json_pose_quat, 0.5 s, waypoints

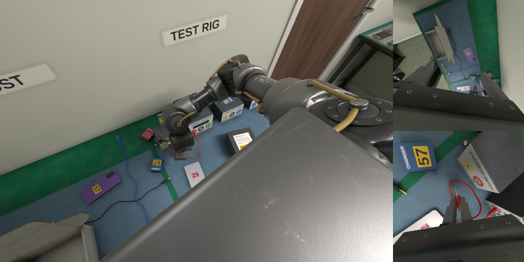R 436 -210 54, 28 -9 -96, 78 -57 28, 11. L 480 280 482, 0 0 -100, 76 -65 0, 110. Base. Camera 106 -43 770, 43 -34 -84, -62 -79 0
{"right": {"position": [0.436, -0.210, 0.054], "rotation": [0.105, 0.879, 0.454, 0.106], "gripper": 0.011}, "left": {"position": [0.480, 0.280, 0.482], "rotation": [0.001, 0.908, 0.418, 0.001], "gripper": 0.110}, "base": [0.000, 0.000, 0.000]}

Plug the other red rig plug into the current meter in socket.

{"right": {"position": [0.441, -0.210, 0.049], "rotation": [0.057, 0.972, 0.192, 0.125], "gripper": 0.000}}
